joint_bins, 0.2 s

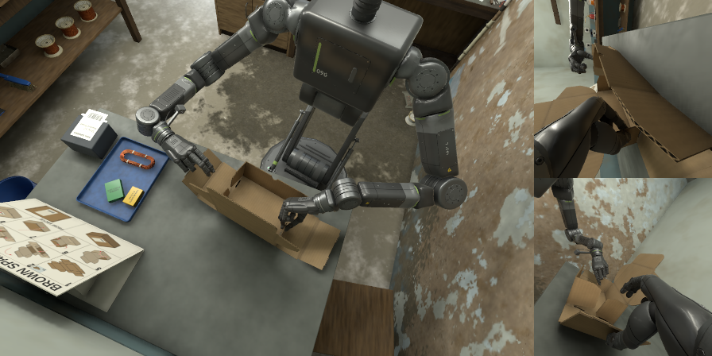R joints 33 40 -16 77 121 -80 -78, 485 -217 102, 10 67 -73, 11 72 68, 75, tips 15 1 124, 24 91 125, 6 91 125, -10 40 66, -21 39 59. L joints 37 44 -53 115 39 -41 -44, 490 92 42, 73 0 -68, -2 100 -2, 0, tips 16 -40 124, 17 -52 125, 6 -45 63, -10 -43 56, -22 -42 51. Torso joints 274. Base. Camera 724 132 900, -37 -19 -91, -53 85 4

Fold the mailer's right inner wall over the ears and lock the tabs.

134 125 123 151 122 144 152 197 128 128 128 128 128 128 128 128 128 128 128 128 128 128 128 128 128 128 128 128 128 128 0 128 128 128 128 128 128 128 128 128 128 128 128 128 128 128 128 128 128 128
